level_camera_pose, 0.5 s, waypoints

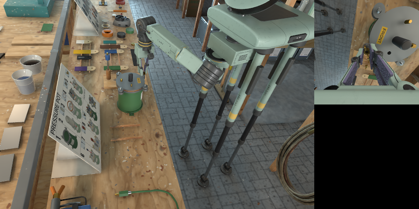R -4 691 1003, 0 100 0, -90 0 -44, 15. Base. Camera 879, 7 67 73, 100 -10 0
R499673501500600500410500456015 B500500500

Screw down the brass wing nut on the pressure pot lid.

R499673501501600500408501539011
